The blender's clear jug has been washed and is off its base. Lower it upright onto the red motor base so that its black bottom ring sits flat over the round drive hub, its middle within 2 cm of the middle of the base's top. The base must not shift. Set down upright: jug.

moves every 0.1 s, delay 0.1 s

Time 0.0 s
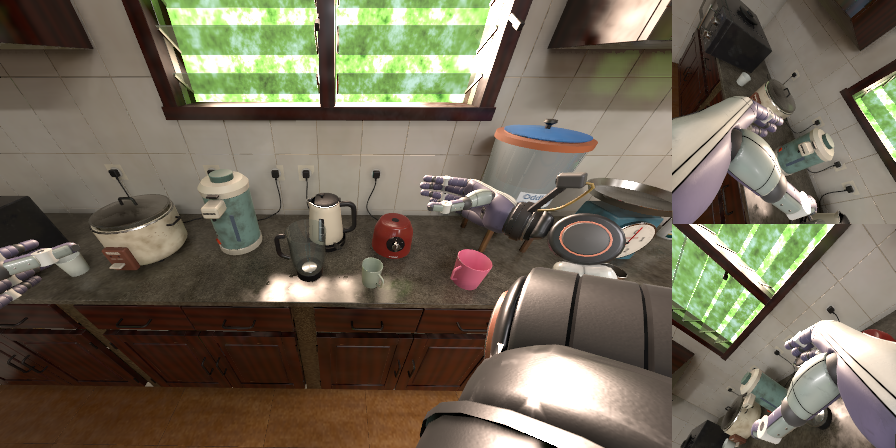C535 R547549349402505520520503598093t515490622i521603619m504605623r487605619l472601598e579606260 L400551309535513593592475469093t515510622i521397619m504395623r487394619l472398598e417599202

hold
R494503504501499497500t500504500i500497501m500496500r500496500l500498501
R483508510503498493500t500507500i500494502m500493500r500493500l500495503
R474512516505497489500t500510500i500491503m500490500r500490500l500493504
R470514518506497485500t500511500i500490503m500489500r500489500l500494503
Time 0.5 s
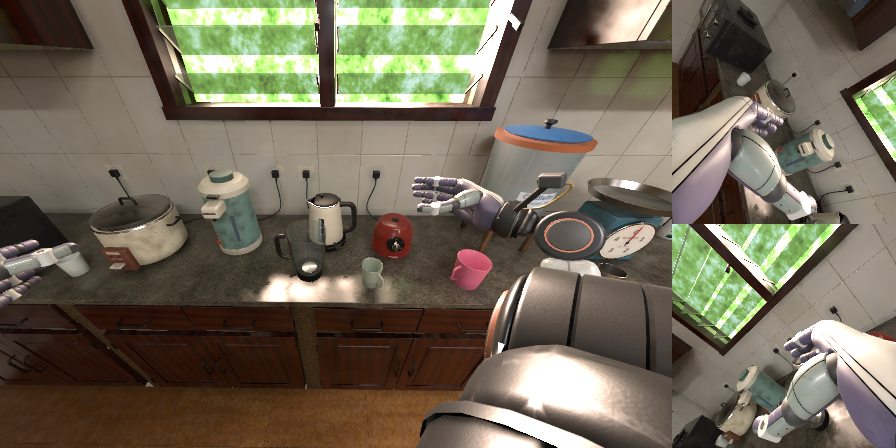C534 R542551352402511518518499598090t515495622i521600620m504600623r488600620l472598600e578606261 L400551309535513593592475469093t515510622i521397619m504395623r487394619l472398598e417599202

R470515518507497484500t500511500i500489502m500488500r500489500l501493503
R471514517507496484500t500512500i500489501m500488500r500489500l501492503
R472513517507496484500t500505500i500498500m500499500r500496500l500495502
R473513517507496483500t501520498i499490501m500495500r500496500l500494502
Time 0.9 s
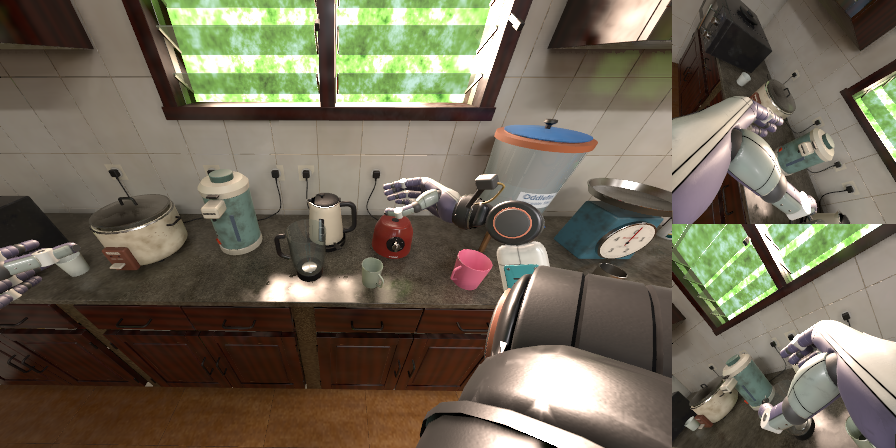C535 R529559360407532514510485598063t515508622i521586623m504586623r488587620l472590604e580605269 L400551309535513593592475469093t515510622i521397619m504395623r487394619l472398598e417599202

R473512516507496483500t500496500i500497500m500498500r500499500l500501500
R473512515507496484500t500498500m500496500r500497500l500498501
R474513515507497484500t500495501i500502500m500499500l500498501
R475513514507497484500t501517497i500493500m500494499
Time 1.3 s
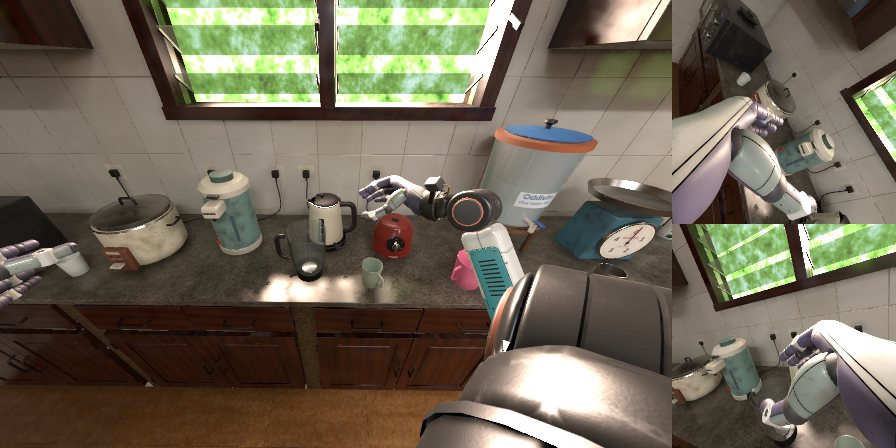C535 R517565367416553514498473596058t515510622i521582623m504584623r488585620l472587605e582602279 L400551309535513593592475469093t515510622i521397619m504395623r487394619l472398598e417599202

R474512514507496484500t500499500i500501500m500499500l500499500
R474513514506496484500t500502500m500499500l500499500
R474514514507496484500t499492501i500504500m500502501
R474515514507496484500m500501500
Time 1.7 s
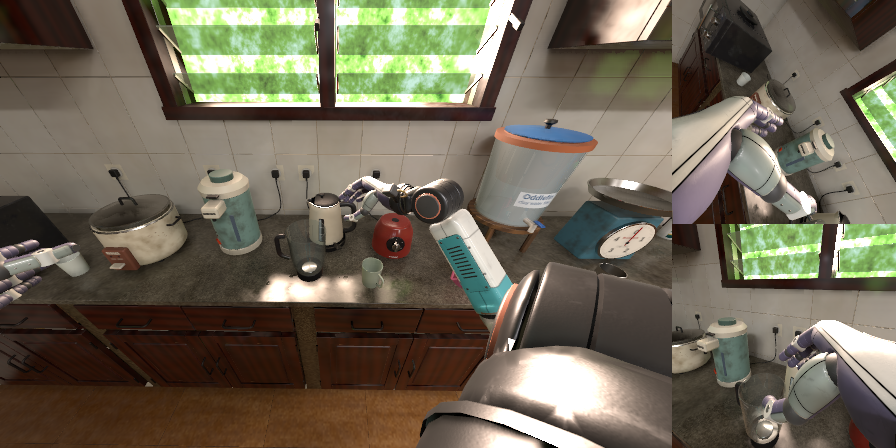C535 R506572374431571515485465592053t515515622i521583623m504582623r488584620l472585606e583598290 L400551309535513593592475469093t515510622i521397619m504395623r487394619l472398598e417599201

R473515515507496484500
R473515515507496484500
R472517515507496484500
R471519515507497484500
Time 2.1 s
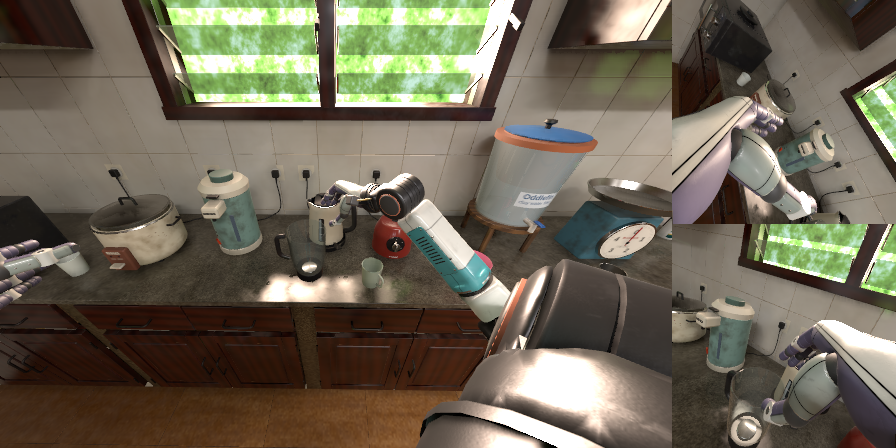C535 R495580380449584520470461587056t515512622i521583623m504583623r488584620l472584606e581593302 L400551309535513593592475469093t515510622i521397619m504395623r487394619l472398598e417599201

R471521516507497484500
R471524516507496485500
R474524514505497489500
R480521510502499495500
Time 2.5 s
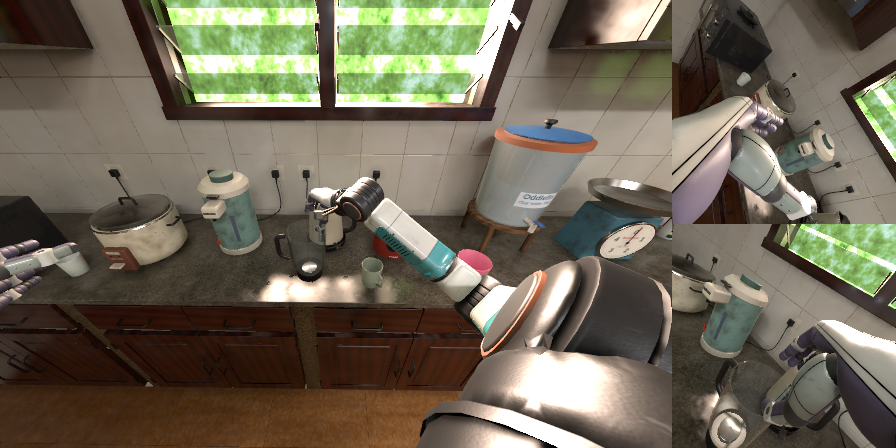C535 R483590388468591527456461581056t515512622i521583623m504583623r488584620l472584606e573590313 L400551309535513593592475469093t515510622i521397619m504395623r487394619l472398598e417599201

R488514505501499499500
hold
R500501500 L501499499
hold
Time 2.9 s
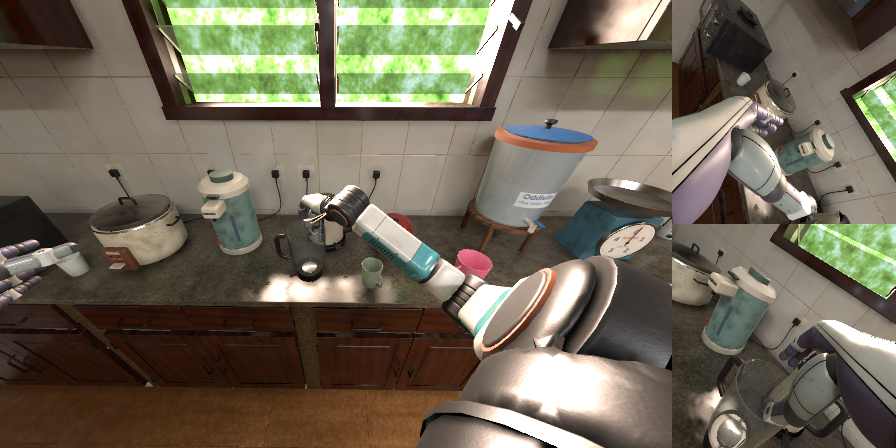C535 R478595390471591528454461580056t515512622i521583623m504583623r488584620l472584606e568591315 L400551309535513593592475469093t515510622i521397619m504395623r487394619l472398598e417599202

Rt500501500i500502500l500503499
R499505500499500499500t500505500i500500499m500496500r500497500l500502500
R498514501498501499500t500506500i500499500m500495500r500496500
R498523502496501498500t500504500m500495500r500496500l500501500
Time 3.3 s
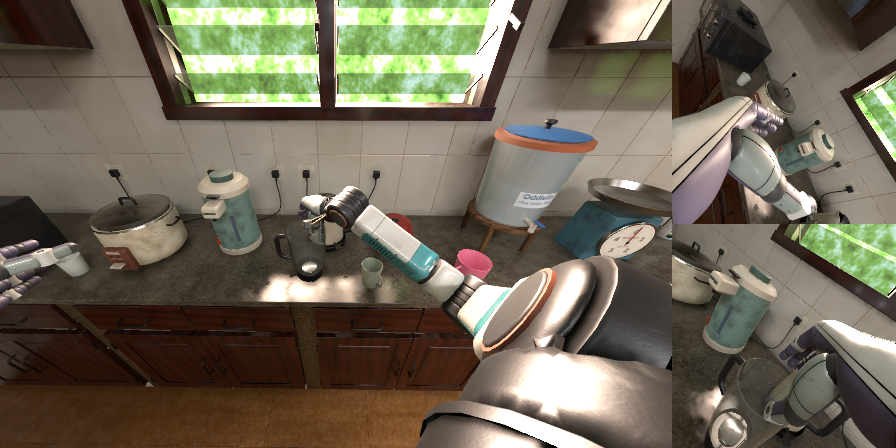C535 R478597390471592527454462580053t515514622i521584623m504581623r488582620l472586605e568591315 L400551309535513593592475469093t515510622i521397619m504395623r487394619l472398598e417599202

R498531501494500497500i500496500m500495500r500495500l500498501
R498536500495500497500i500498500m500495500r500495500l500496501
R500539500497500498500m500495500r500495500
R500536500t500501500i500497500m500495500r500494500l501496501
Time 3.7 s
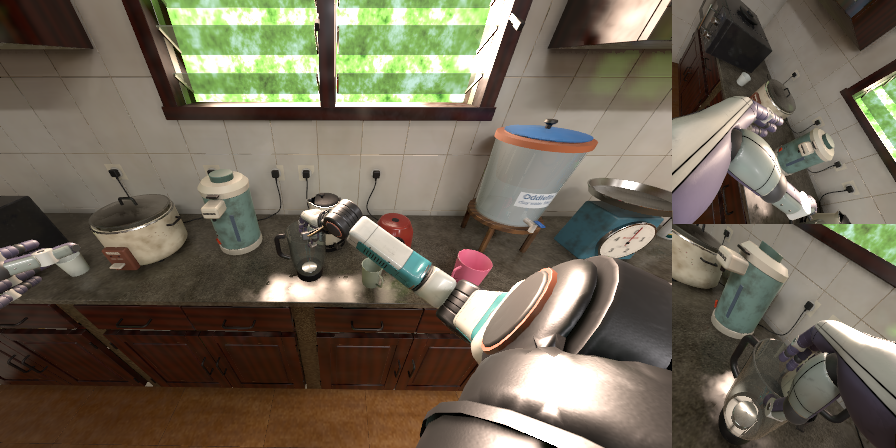C535 R477611390475595520453470583045t515517622i521580623m504575623r488577620l472584606e565594314 L400551309535513593592475469093t515510622i521397619m504395623r487394619l472398598e417599201

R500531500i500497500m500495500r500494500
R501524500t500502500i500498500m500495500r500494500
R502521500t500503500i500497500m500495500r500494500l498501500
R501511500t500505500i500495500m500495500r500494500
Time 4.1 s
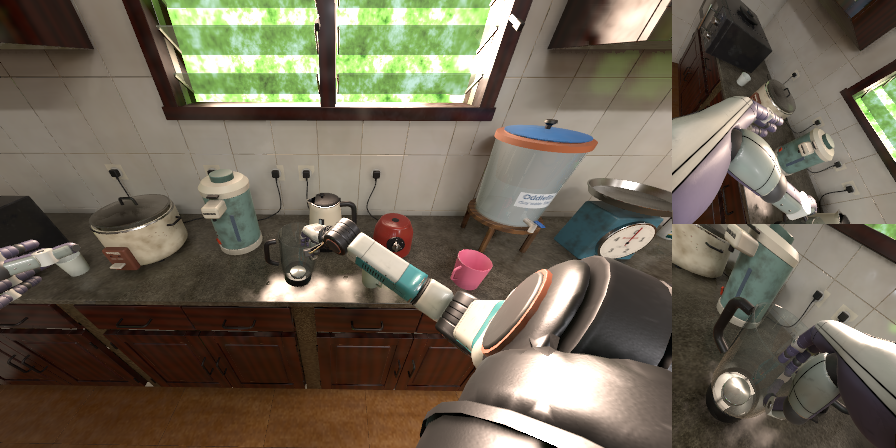C535 R477624390475595520453470583041t515518622i521578623m504569623r488570620l474582606e565597310 L400551309535513593592475469093t515510622i521397619m504395623r487394619l472398598e417599202

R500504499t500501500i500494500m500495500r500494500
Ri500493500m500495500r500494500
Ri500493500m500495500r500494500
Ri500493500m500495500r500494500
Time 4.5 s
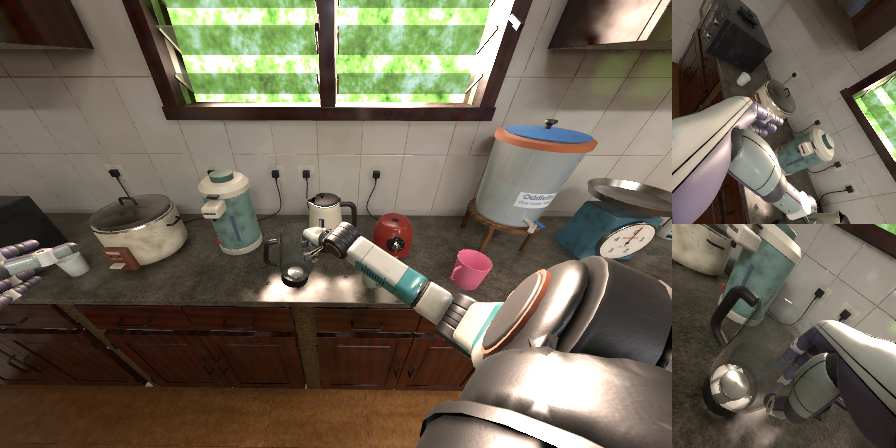C534 R477626390476595520453470583033t514519623i521571623m504563623r488563620l473585605e564598309 L400551309535513593592475469093t515510622i521397619m504395623r487394619l472398598e417599202

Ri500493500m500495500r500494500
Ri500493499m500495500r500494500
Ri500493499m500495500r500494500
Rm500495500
